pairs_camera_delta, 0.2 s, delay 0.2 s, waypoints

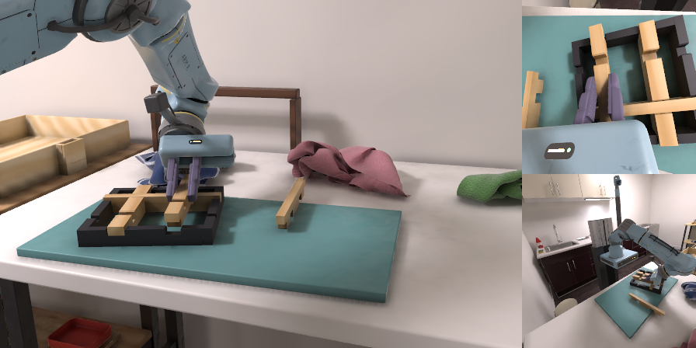R -117 24 761, 0 82 -58, -100 2 2, 17. Camera 294, -3 -96 -29

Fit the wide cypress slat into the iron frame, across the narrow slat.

position x=+0 y=+8 z=+2 rotation rx=+0.1 ry=-0.8 rz=-0.2 grip=-17
